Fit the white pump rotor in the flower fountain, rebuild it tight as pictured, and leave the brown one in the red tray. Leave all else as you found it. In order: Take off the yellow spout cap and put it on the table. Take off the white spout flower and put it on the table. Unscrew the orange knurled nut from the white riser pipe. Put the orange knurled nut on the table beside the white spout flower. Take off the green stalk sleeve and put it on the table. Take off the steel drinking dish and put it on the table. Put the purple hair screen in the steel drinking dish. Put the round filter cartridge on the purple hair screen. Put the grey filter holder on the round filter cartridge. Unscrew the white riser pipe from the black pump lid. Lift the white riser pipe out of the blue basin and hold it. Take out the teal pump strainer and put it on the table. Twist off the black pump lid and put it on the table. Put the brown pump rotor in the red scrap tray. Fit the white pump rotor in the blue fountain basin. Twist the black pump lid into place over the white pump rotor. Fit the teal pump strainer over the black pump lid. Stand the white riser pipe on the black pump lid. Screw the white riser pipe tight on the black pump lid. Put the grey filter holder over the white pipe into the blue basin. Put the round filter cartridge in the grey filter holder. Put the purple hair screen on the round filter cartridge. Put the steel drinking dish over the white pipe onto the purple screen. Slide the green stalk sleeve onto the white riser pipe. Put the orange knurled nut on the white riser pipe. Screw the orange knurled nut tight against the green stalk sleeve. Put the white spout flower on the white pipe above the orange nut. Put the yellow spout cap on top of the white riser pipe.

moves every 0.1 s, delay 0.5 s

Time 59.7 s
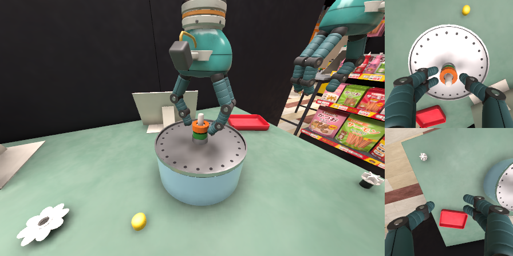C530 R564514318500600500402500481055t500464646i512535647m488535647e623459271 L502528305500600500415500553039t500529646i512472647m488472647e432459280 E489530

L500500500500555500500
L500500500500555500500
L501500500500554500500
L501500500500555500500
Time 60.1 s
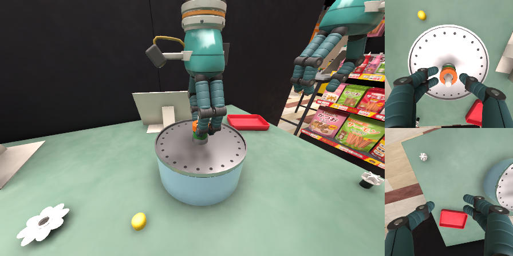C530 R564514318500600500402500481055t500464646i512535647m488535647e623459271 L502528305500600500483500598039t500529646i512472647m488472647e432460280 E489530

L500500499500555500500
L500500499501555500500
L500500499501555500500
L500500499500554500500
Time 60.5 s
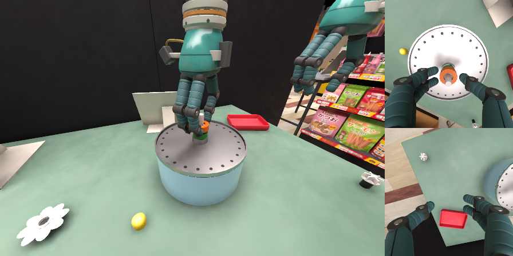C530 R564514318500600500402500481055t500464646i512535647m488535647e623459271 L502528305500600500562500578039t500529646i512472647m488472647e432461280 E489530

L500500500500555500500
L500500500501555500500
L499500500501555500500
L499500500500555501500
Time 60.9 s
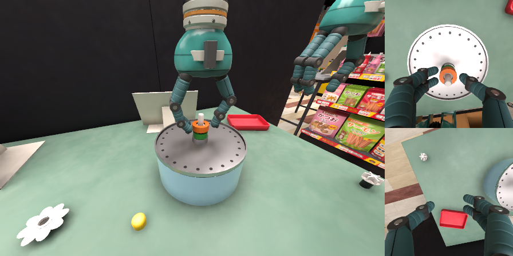C530 R564514318500600500402500481055t500464646i512535647m488535647e623459271 L502528305500600500600500506039t500529646i512472647m488472647e432462280 E489530

L499500500500554501500t500498500i500502500m500502500
L500500500500538500500t500495500i500506500m500505500
L500500500500516500500t500495500m500505500
Lt500495500i500506500m500505500
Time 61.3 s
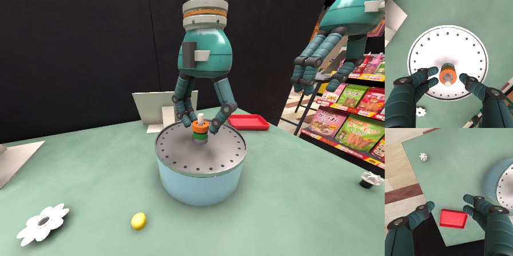C530 R564514318500600500402500481055t500464646i512535647m488535647e623459271 L502528305500600500571500430039t500529646i512472647m488472647e431462280 E489530

Lt500495500i500506500m500505500
Lt500499500i500506500m500506500
Lt500496499i500504499m500503499
Lt500489496i500508497m500508497
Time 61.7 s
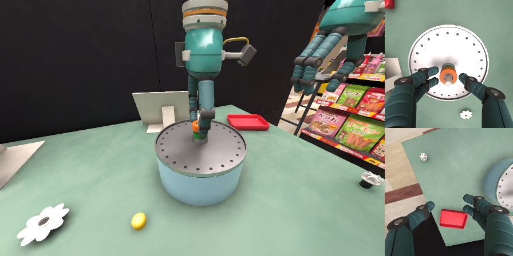C530 R564514318500600500402500481055t500464646i512535647m488535647e623459271 L502528305500600500506500400036t500527646i512474647m488474647e431463280 E489530

L500500499500499500500t500482493i500512495m500512495
L500500500500483500500t500482493i500513495
L500500500500461500500t500482493i500514495m500513496
L501499500500449499500
L501499500500446499500
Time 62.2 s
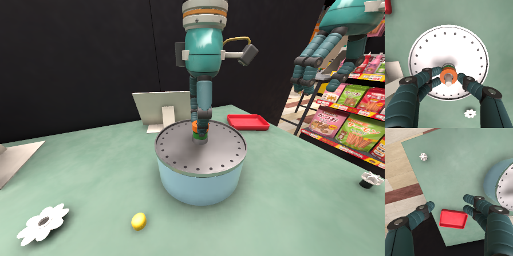C530 R564514318500600500402500481055t500464646i512535647m488535647e623459271 L502528305500600500503500400028t500524646i512479648m488479647e431463280 E489530

L500499500500445500500e501495500
L500499500499445500500
L500499500499445500500
L500499500500445500500
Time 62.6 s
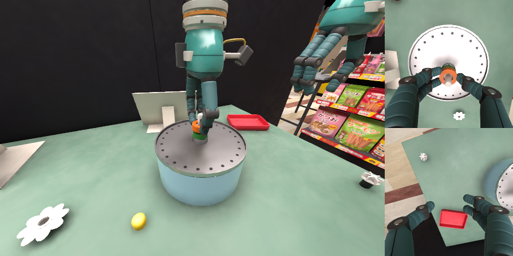C530 R564514318500600500402500481055t500464646i512535647m488535647e623459271 L502529305500600500531500405025t500522645i512480647m488480646e431463280 E489530

L500499500500445500500
L500499500500445499500
L500499500500445499500
L500499500500446500500
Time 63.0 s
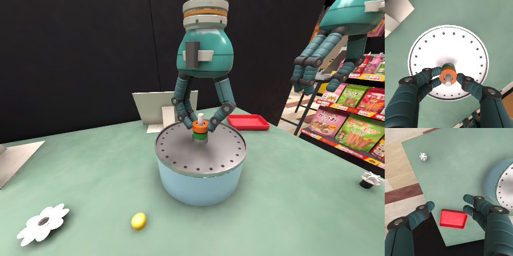C530 R564514318500600500402500481055t500464646i512535647m488535647e623459271 L502528305500600500591500459025t500522645i512480647m488480646e432461280 E489530

L500499500499445500500
L500499500499445500500
L500499500500445500500e500495500
L500499500500445500500
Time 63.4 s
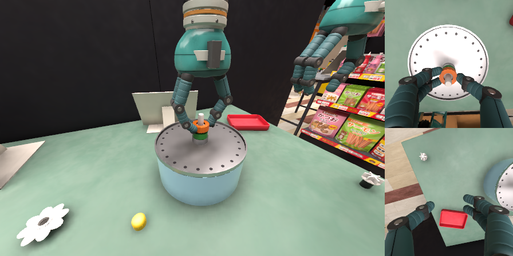C530 R564514318500600500402500481055t500464646i512535647m488535647e623459271 L502528305500600500591500542025t500522645i512480647m488480646e432461280 E489530

L500499500500445499500
L500499500500445499500
L500499500500446500500
L500499500500445500500
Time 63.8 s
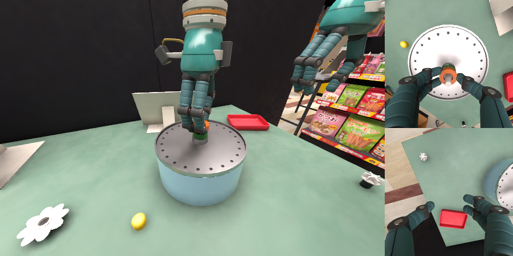C530 R564514318500600500402500481055t500464646i512535647m488535647e623459271 L502528305500600500530500595025t500522645i512480647m488480646e432461280 E489530

L500498499500445500500
L500498499499446500500e501493499
L500499500499462500500
L500500500500484500500
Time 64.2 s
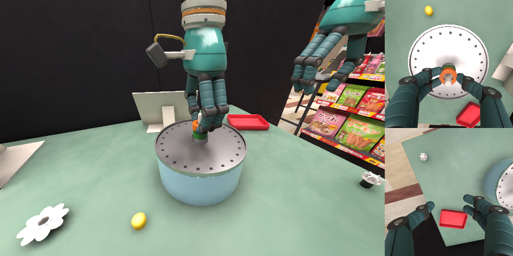C530 R564514318500600500402500481055t500464646i512535647m488535647e623458271 L502528305500600500449500586025t500522645i512480647m488480646e431459280 E489530

hold
hold
L500490500
L499479500500502500500
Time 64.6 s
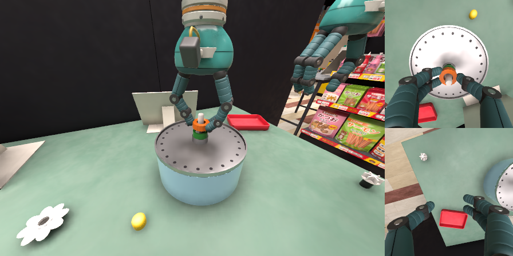C530 R564514318500600500402500481055t500464646i512535647m488535647e623458271 L502527305500600500402500520025t500522645i512480647m488480646e432457280 E489530

L498472499500506500500
L495472497500513500500
L485482489500528500500
L473497480500543500500
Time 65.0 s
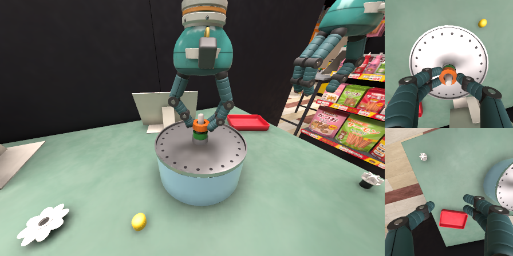C530 R564514318500600500402500481055t500464646i512535647m488535647e623459271 L502528305500600500400500506025t500522645i512480647m488480646e432457280 E489530

L466511475500548500500
L464520473500547501500
L465525473500544501500
L466527473500542500500
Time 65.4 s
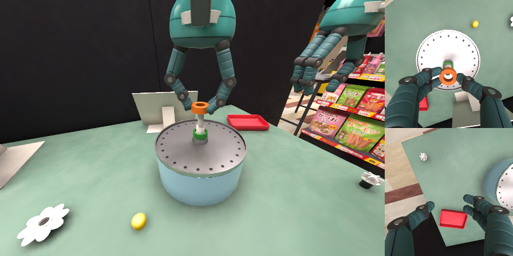C530 R564514318500600500402500481055t500464646i512535647m488535647e623459271 L501517304500600500401500516025t500522645i512480647m488480646e430451279 E489530

L467530474500540500500
L467532476500539501500
L468534477499539501500
L470535477499539501500e475513483
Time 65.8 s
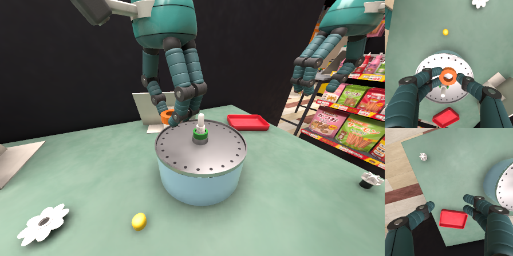C530 R564514318500600500402500481055t500464646i512535647m488535647e623459271 L487520294500600501434500575025t500522645i512480647m488480646e415454275 E489530

L474536479500537500500e479512485
L478535483500535500500
L485531488500529500500
L492524494500521500500
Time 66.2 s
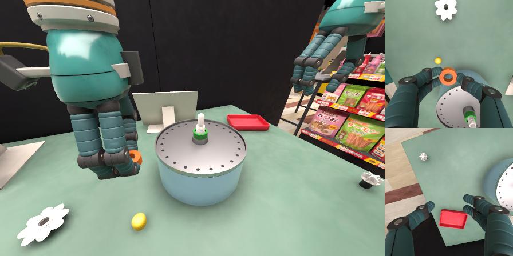C530 R564514318500600500402500481055t500464646i512535647m488535647e623459271 L472533283500600501490499600025t500522645i512480647m488480646e399461268 E489530

L496519497500511500500
L499513499500504500500
L500506500
hold
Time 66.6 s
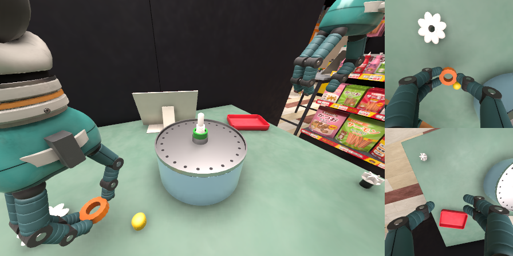C530 R564514318500600500402500481055t500464646i512535647m488535647e623459271 L460549274500600500546500589025t500522645i512480647m488480646e390467262 E489530

hold
L500500500
L500500500500500500500
hold
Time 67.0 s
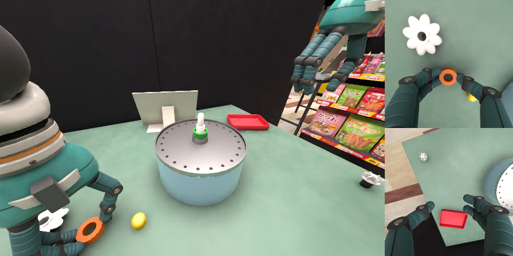C530 R564514318500600500402500481055t500464646i512535647m488535647e623458271 L458558272500600500563500578025t500522645i512480646m488480646e389472260 E489530

hold
Lt500490497i500508498m500508498
Lt500498500i500501500m500501500
Lt500501500i500499500m500499500
Lt500502500i500497500m500497500
Lt500503500i500496500m500496500
Lt500505500i500494500m500494500
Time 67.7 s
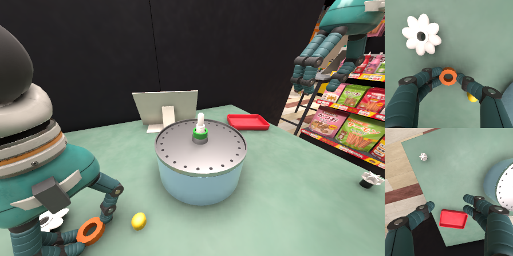C530 R564514318500600500402500481055t500464646i512535647m488535647e623459271 L458558272500600500563500578025t500522645i512480646m488480646e389472261 E489530

Lt500505500i500493500m500494500
Lt500505500i500494500m500494500
Lt500502500i500495500
Lt500499500
L500497500t500499500
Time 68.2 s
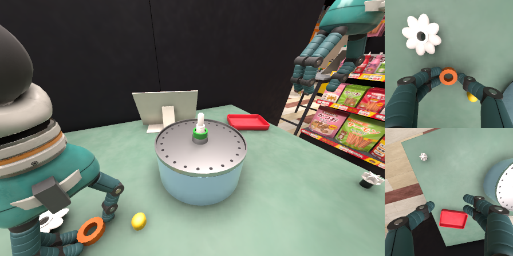C530 R564514318500600500402500481055t500464646i512535647m488535647e623459271 L458558272500600500563500578030t500525646i512478647m488477647e389472261 E489530

L500489500i500498500m500498500
L502478502501501500500t500499500i500499500m500499500
L506467505501504500500t500500499
L512461509500508500500t500502500i500501500
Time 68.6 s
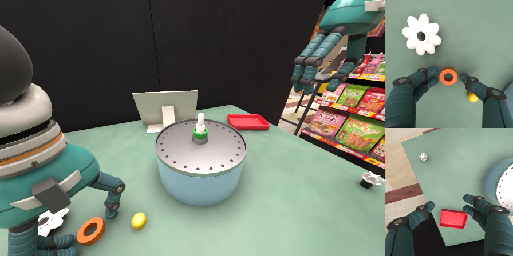C530 R564514318500600500402500481055t500464646i512535647m488535647e623459271 L458558272500600500563500578042t500530646i512471646m488471647e389472261 E489530

L520460515500511500500
L527462520499512500500e523476517
L531465523499513500500e528478519
L533468525500513500500
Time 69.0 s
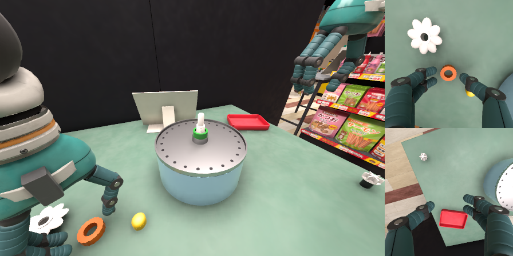C530 R564514318500600500402500481055t500464646i512535647m488535647e623458271 L458552272500600500563500577043t500529646i512469646m488469647e388469260 E489530

L535471526500513500500
L537474528500514500500
L538477528501514500500
L538480529501515500500
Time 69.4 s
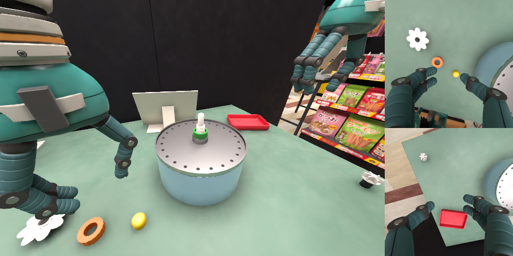C530 R564514318500600500402500481055t500464646i512535647m488535647e623459271 L466535278500600500574500567044t500531646i512470646m488469647e395458265 E489530

L539485530500516500500
L536495527500516500500
L525511519501513499500
L514522510501509499500
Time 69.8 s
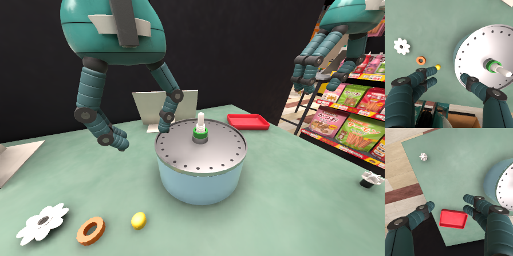C530 R564513318500600500402500481055t500464646i512535647m488535647e623458272 L482522290500600500587500550044t500531646i512470646m488469647e409452273 E489530

L505523504501505500500
L501517501
L499509500
hold
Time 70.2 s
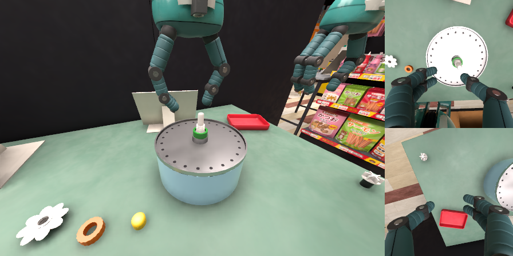C530 R564514318500600500402500481055t500464646i512535647m488535647e623458272 L499515302500600499596501528044t500531646i512470646m488469647e428451279 E489530

hold
L500509500t500497500i500502500m500502500
L500518500
L500518500t500493498i500505499m500505499
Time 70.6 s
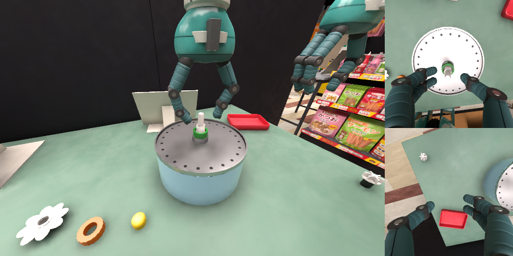C530 R564513318500600500402500481055t500464646i512535647m488535647e623458271 L502524305500600500598500519044t500531646i512470646m488469647e432456281 E489530

L500513500t500498500i500501500m500501500
L500507500t500501500i500501500m500501500
hold
hold
